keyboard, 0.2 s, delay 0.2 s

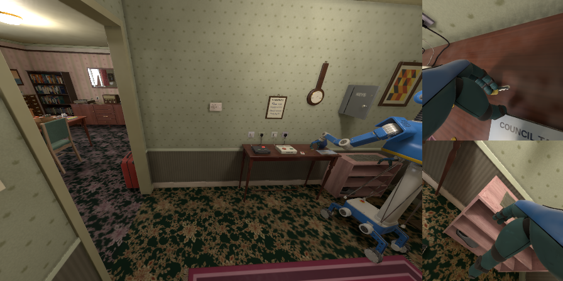R 2048 864 1388, 4 100 0, -3 0 100, 96, tips 15 -12 123, 21 106 124, 4 106 125. L 1431 816 1708, 16 98 -14, 77 -21 -60, 36, tips 15 -21 125, 21 -72 125, 4 -73 125. Base. Camera 838, 1 40 92, 100 -3 0

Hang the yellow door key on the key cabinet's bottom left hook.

L> index 0 -1 0
